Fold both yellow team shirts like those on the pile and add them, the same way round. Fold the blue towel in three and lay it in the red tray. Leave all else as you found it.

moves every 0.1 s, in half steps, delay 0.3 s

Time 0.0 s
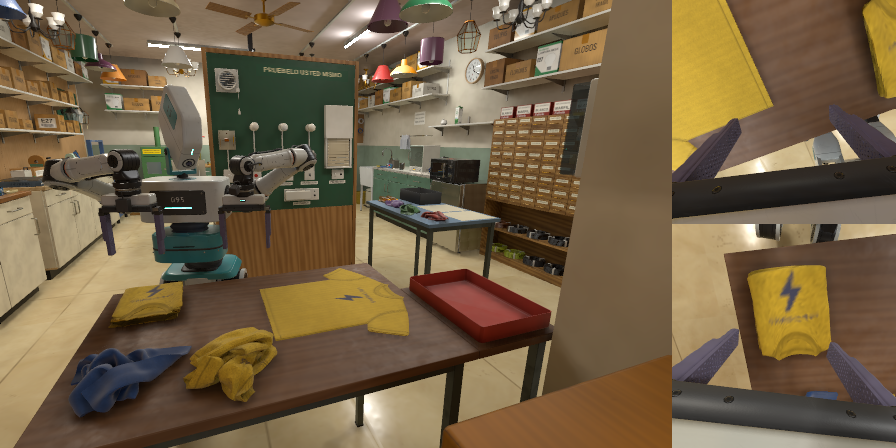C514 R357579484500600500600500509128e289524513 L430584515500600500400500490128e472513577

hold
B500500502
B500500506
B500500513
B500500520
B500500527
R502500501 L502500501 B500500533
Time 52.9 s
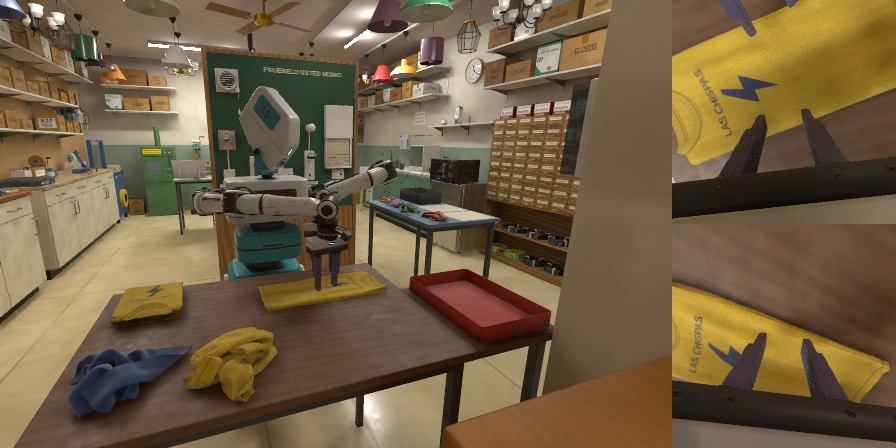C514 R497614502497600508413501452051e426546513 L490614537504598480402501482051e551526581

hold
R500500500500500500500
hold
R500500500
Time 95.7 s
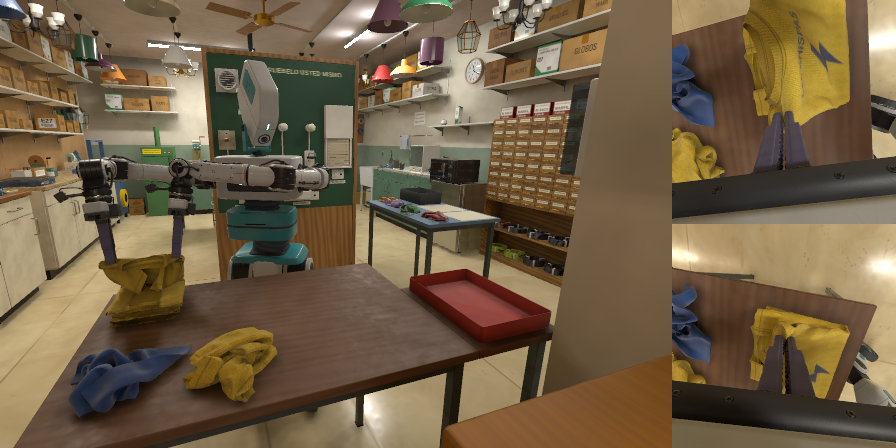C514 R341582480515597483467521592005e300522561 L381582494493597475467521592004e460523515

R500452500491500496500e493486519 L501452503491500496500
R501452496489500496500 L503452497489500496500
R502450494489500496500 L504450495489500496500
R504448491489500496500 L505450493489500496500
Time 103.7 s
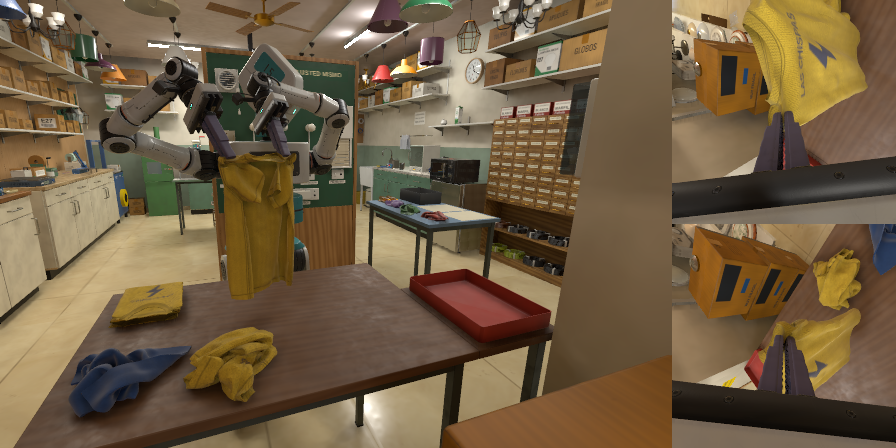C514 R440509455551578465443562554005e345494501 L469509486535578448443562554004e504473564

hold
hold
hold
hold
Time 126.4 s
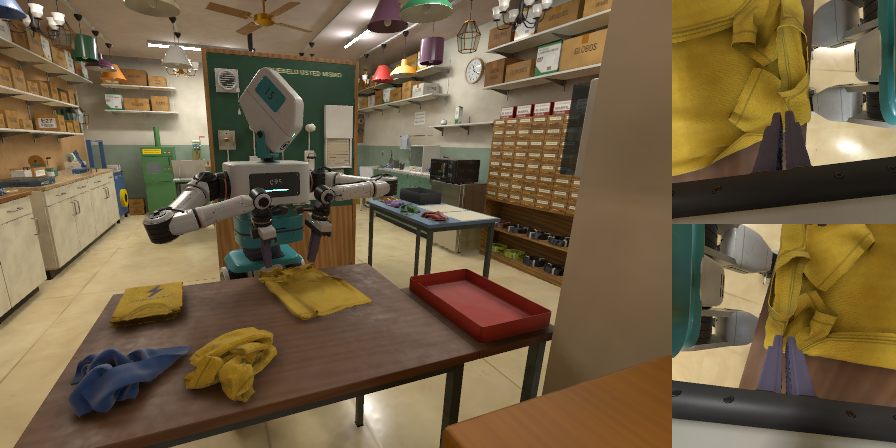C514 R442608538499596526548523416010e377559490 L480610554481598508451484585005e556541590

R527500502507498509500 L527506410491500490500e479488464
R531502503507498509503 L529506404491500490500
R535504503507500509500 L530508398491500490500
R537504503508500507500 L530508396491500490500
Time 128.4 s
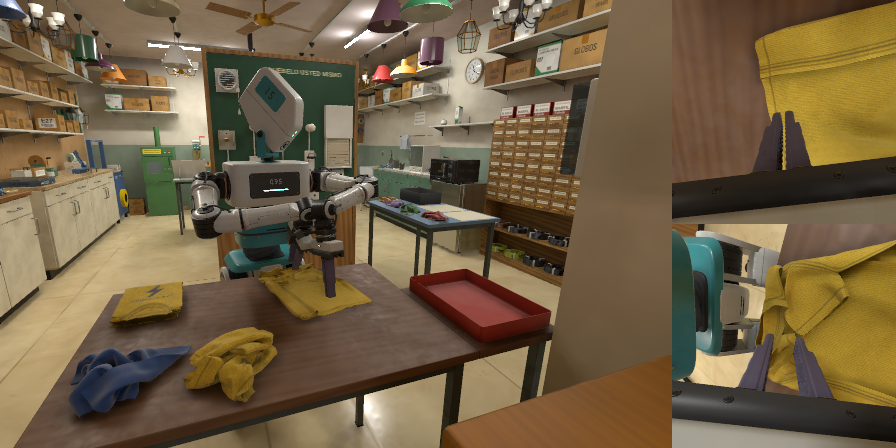C514 R464608540476586544543551425030e408557494 L500615488508598485451517585005e533540563

R491514524483500489500 L500502500
R489516530481502489500
R488516532481502489500 L500504500500500500504
R489518530481500489500 L499502502500500500504
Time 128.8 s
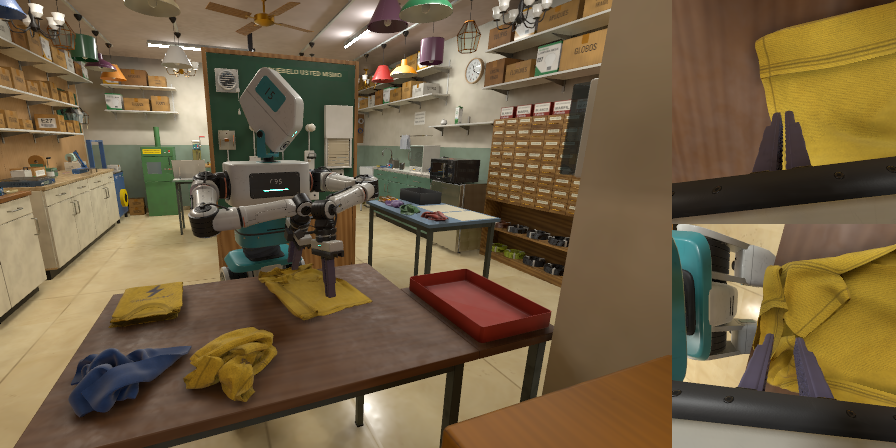C514 R463610543482592535546539420030e406556493 L500615488508598485451517585005e533540563

R489520528483500489500 L500504500500500500495
R494518521483500489500
R495518513482500491500 L500504500
R497520507
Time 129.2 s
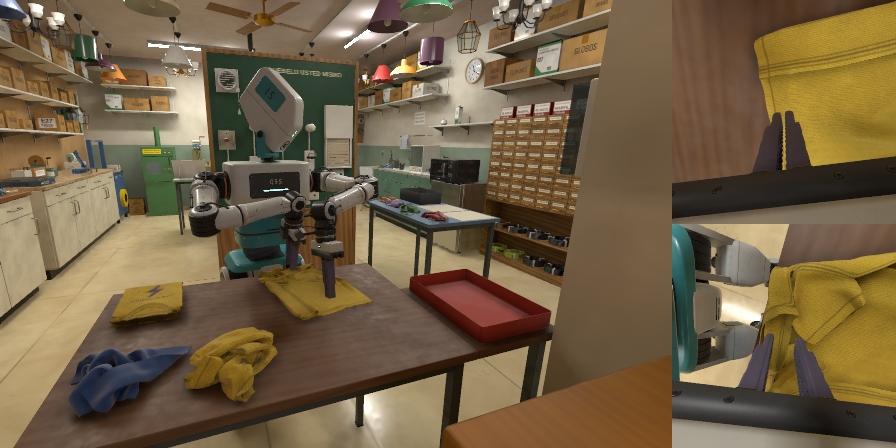C514 R461614550491598519549521415030e406556493 L500615488508598485451517585007e533540563

R499522504496500499500 L500504500
R500524500 L500504500
R501524503 L502504501
R500518500500500500497 L502504501
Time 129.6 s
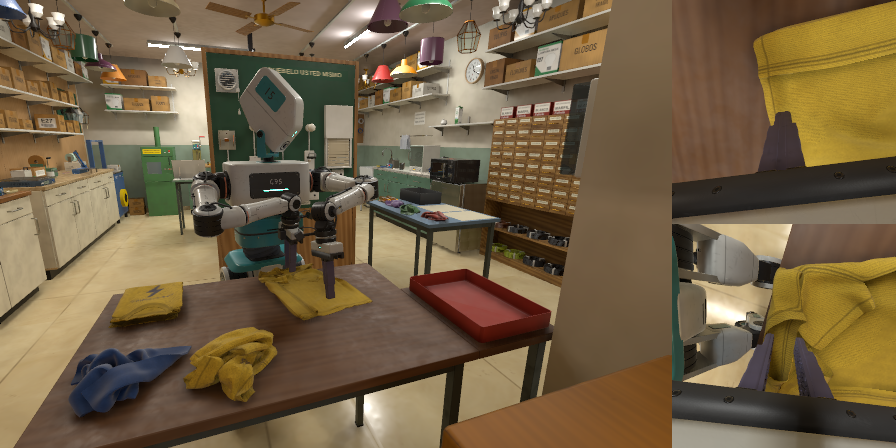C514 R460619552495599510549511414030e408557494 L500616488508598485451517585000e533541563

R500512500 L500506500
R500508500 L500506500
R500504500500500500493 L500506500
R500500500 L500506500
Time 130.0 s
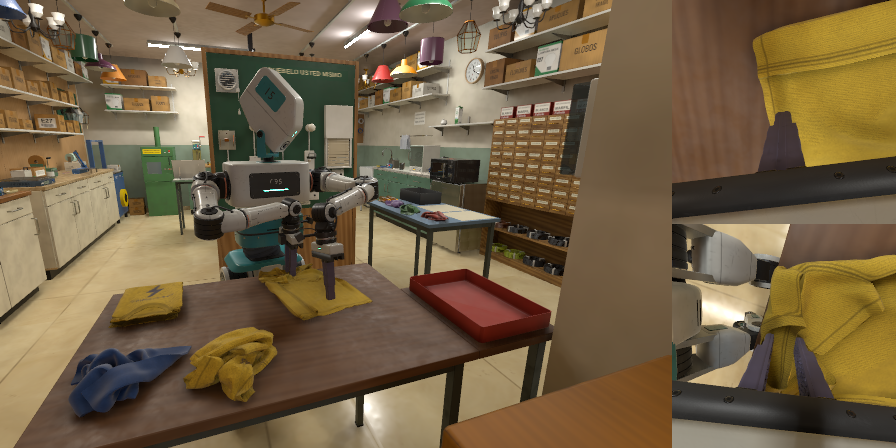C514 R460623553495599510549511414027e408559495 L500617488508598485451517585000e533541563

R500500500500500500495 L500508500
L500510500
R500500500500500500495 L500510500
L498510499
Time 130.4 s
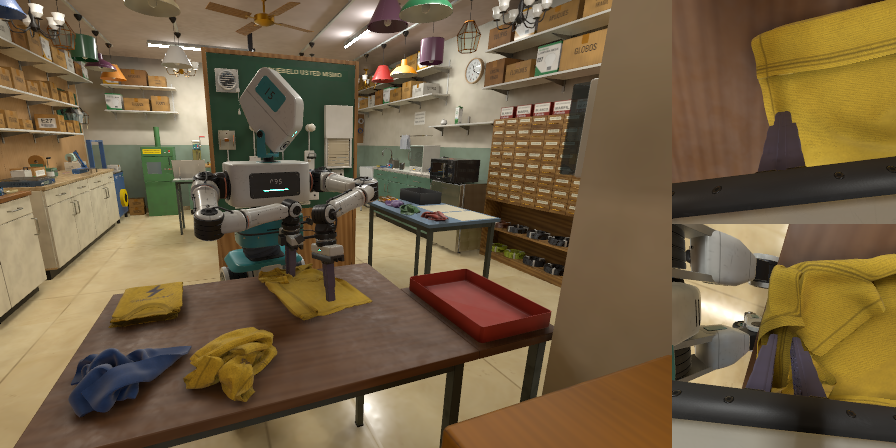C514 R460623553495599510549511414015e408559495 L500619488508598485451517585000e533542563

R500500500500500500497 L498510499
L500510500
R500500500500500500495 L500510500
L500508500
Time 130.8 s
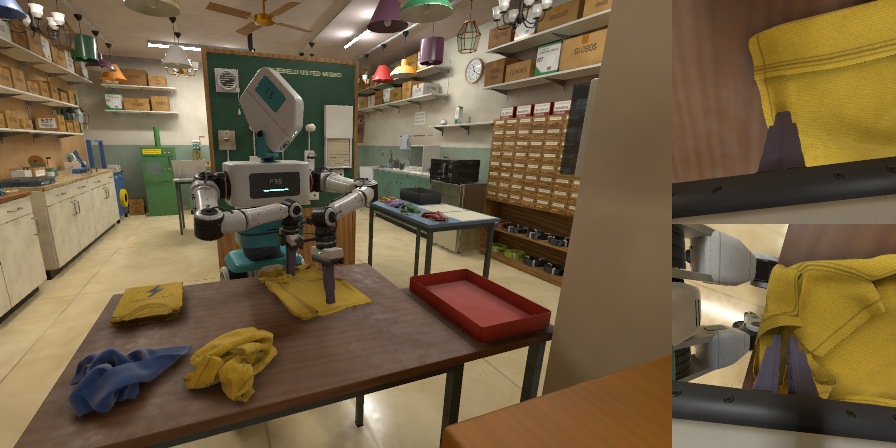C514 R460623552495599510549511414004e408559495 L500621488508598485451517585000e533543562

L500508500
L500508500
L500506500
L500504500
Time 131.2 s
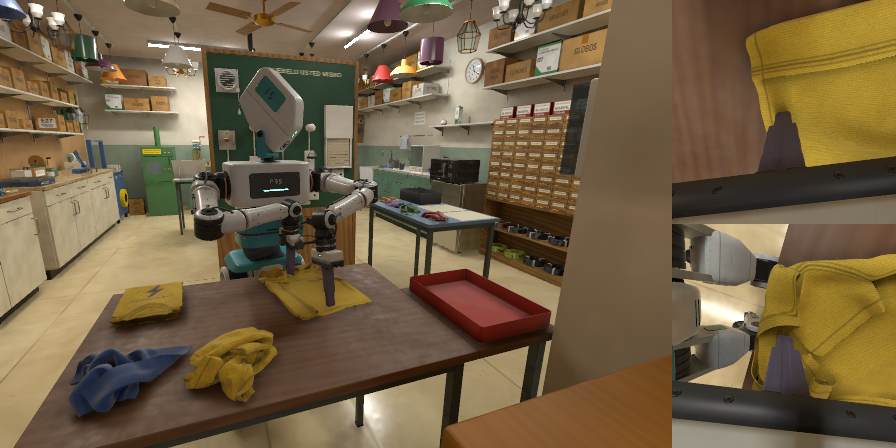C514 R460623552495599510549511414000e408559495 L500623488508598485451517585000e533544562

hold
R500494500 L500502500
R500486500499500497500
R500476500497500497500
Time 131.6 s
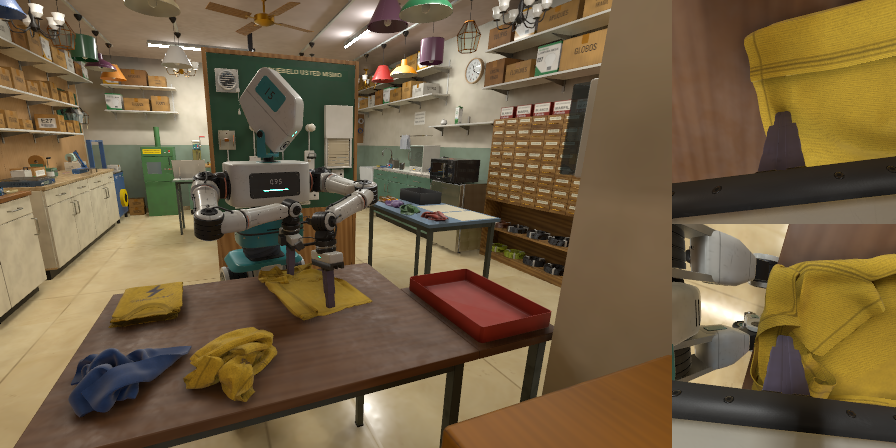C514 R460623553495599510549511414000e408559495 L500624488508598485451517585000e532545562

R500470500494500498500
R500466500494500498500
R498466499496500499500
R499474497496500499500
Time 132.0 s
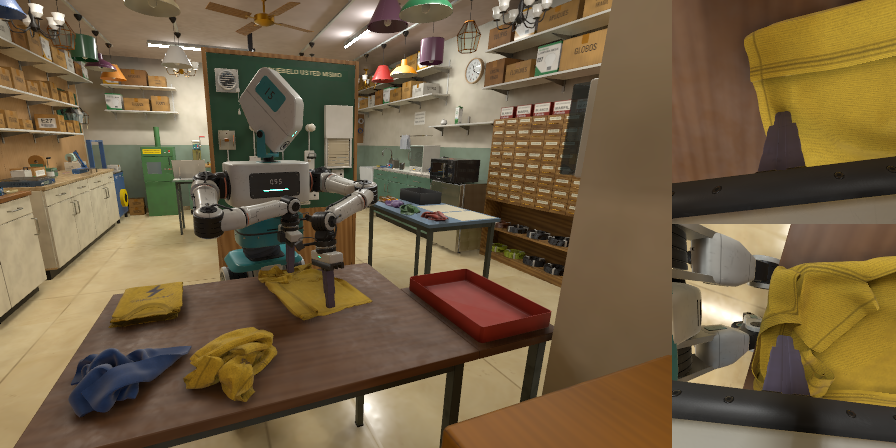C514 R460619553497600508549508413000e409556494 L500624488508598485451517585000e532545562

R501482498496500499500
R500490500
hold
R500500500
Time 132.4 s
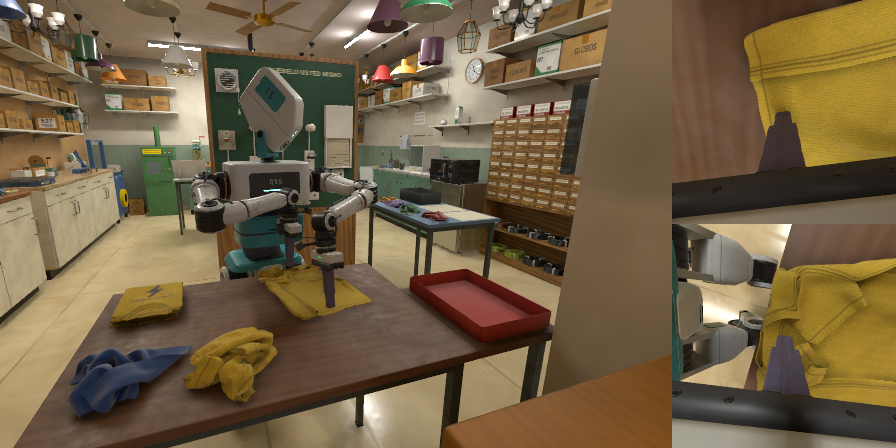C514 R460613552499600505549505413000e410552494 L500624488508598485451517585000e532545562

hold
R500500500500500500510
R501500496501500498506 L500502500
R500498494500500496508 L500504500
R496496488500500494500 L501504496499500497500
R496494482502500494500 L505504491497500497500
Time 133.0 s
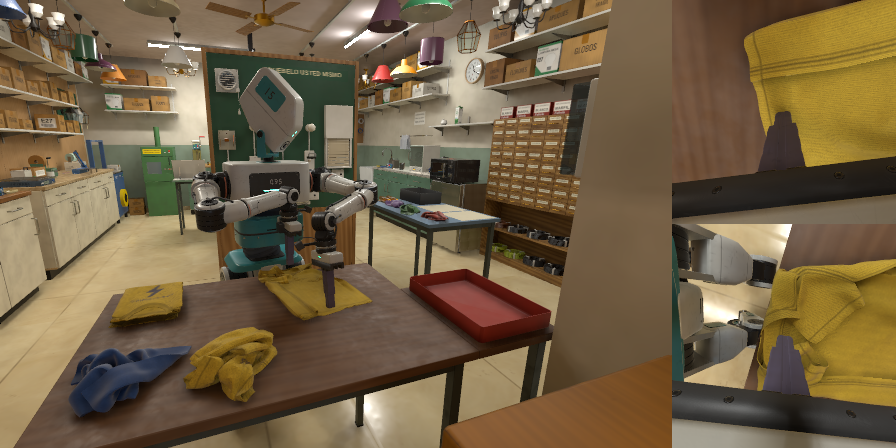C514 R460612552499600505549504413000e410552494 L500624488508598485451517585000e533545562

R495492474501500496500 L509504482494500498500
R494492470501500496506 L514504475494500498500
R491490467501500496500 L516504470495500496500
R490488464501500496500 L520504465495500496500
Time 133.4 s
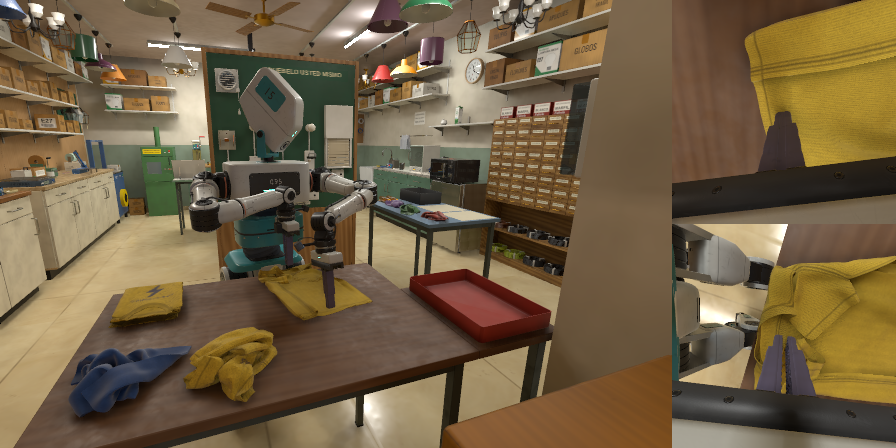C514 R459611549503600505550503413006e404552492 L501624487510598483451519585000e532545562

R489488460500500496500 L521504461495500496500e483498489
R490488458500500494506 L522504459494500498500
R488486457 L524504460493500497500
R486486456501500496500 L524504460493500495500
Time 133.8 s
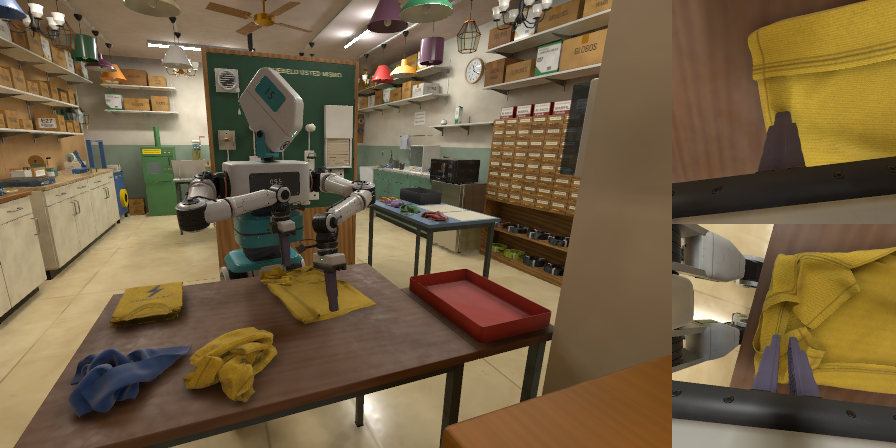C514 R457609542506600506550502413012e395550489 L504624481511597480452523584000e529545560

R488486453501500496500 L523504462495500496500
R487488455501500496505 L520504463495500496500
R489486455500500496500 L521504467493500495500
R488486457500500496503 L519504473493500497500
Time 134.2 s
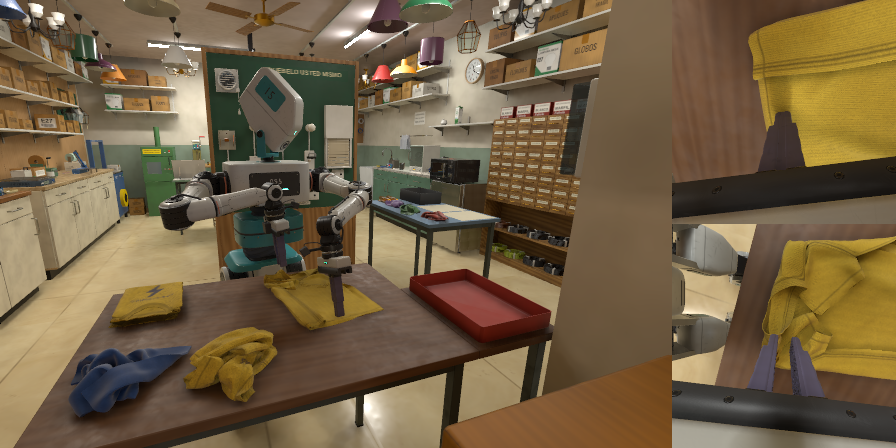C514 R455606532510599507550501413018e384549488 L508624472514596476452528583000e525546557

R489488460501502496500 L516504480494500498500
R491488462502502494503 L511502487495500496510
R492490465 L508492495497500497507
R492490469500500496503 L507478503498500499508
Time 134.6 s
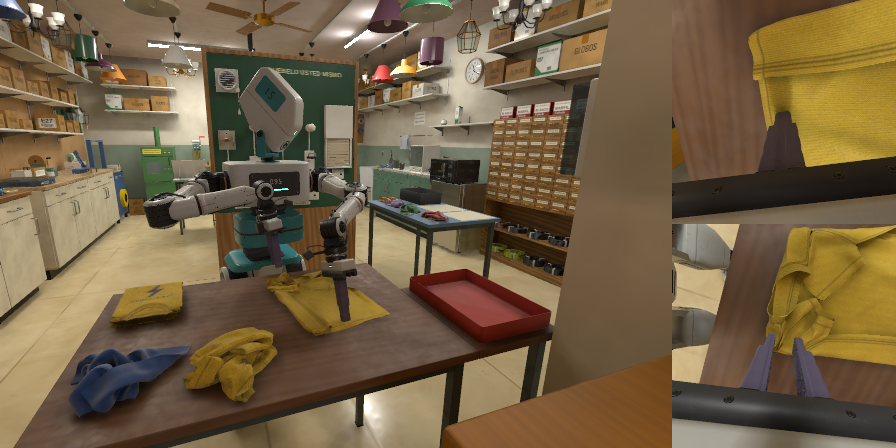C514 R452603523513599507550500413026e374548488 L512623466515595472453532582000e522547556

R495492474500500496500 L506464507
R494494481501500496503 L506454507
R497496486501500496500 L502458505e509468504
R499496491500500496500 L502470505500500500504e506476500
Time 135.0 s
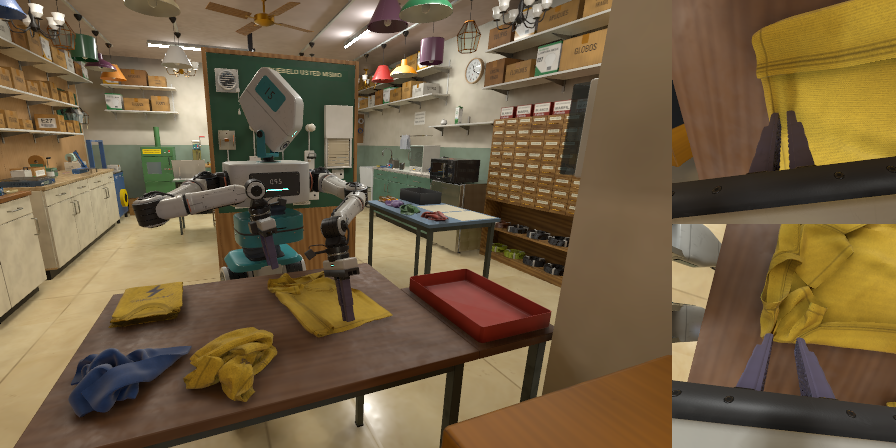C514 R450600516517598508549498413032e367547489 L514620466516594471453534582010e524545557

R500498496500500496500 L503484503
hold
hold
hold
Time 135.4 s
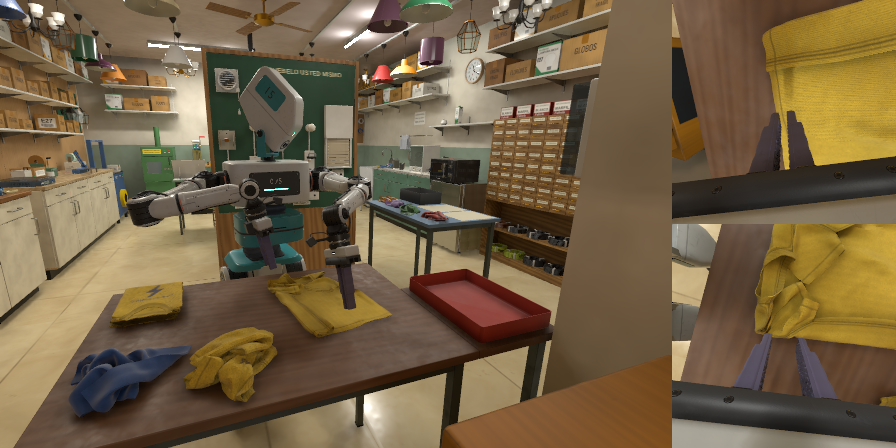C514 R450599513520598508549497413035e364547490 L514613467517594470453534582010e527540558

R511506500499500504505 L499500502502502501500
R524512498497500507510 L498500506505506504503
R542518496495500507500 L500500511506508507500
R555526495495500507509 L502498518504508506504
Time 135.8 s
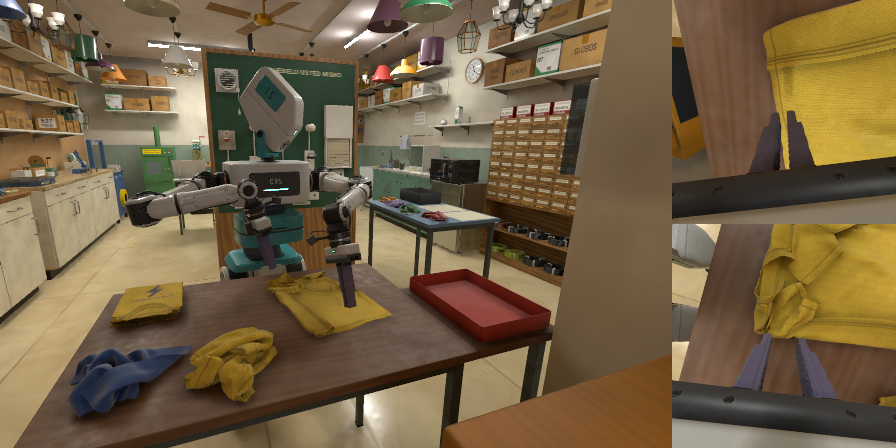C514 R450599513521597509549497413035e365547489 L515612467517594470453534582010e527540558

R559532496495500507500 L502496522504508506500
R559534496495500507505 L505496526505506504500
R548534497495500507500 L504496529507506505500
R533534497496500505500 L504496534506508507503
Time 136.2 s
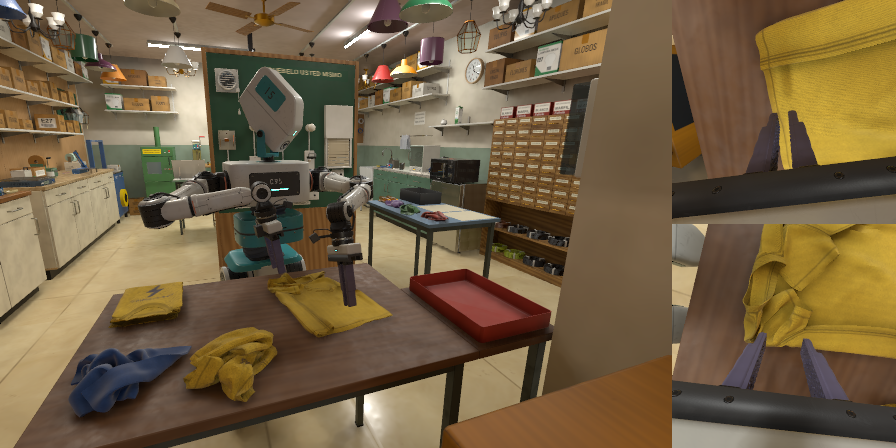C514 R460604512515599506550498413050e380549488 L514612470511596473457529585014e530540560

R520536499 L508494537504508506500
R510538502 L506494541504506506500
R504538500 L505492543507506505500
R503538499 L507494543507508505503
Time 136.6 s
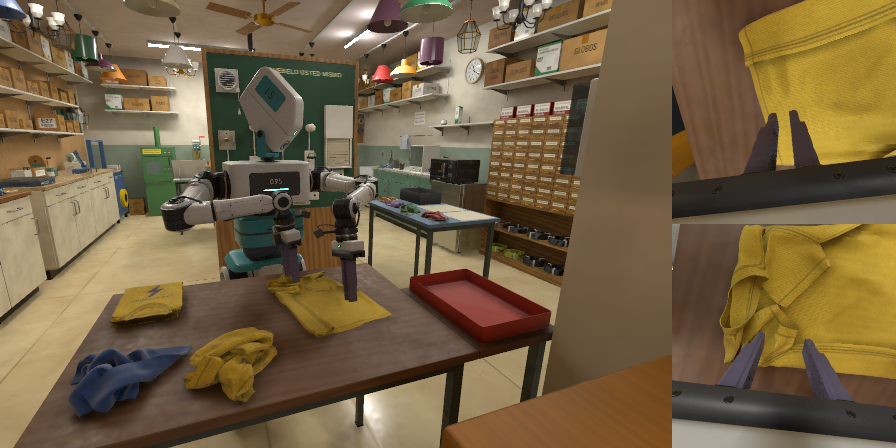C514 R469612512510599503550498413055e390552489 L516611477506597476460524589017e536540565

R502530501 L507494543506508507500
R502522501500500500489 L507494545506506507500
Re500504500 L507492545506506507500e526492529
R500504500500500500478 L507492545506508507503
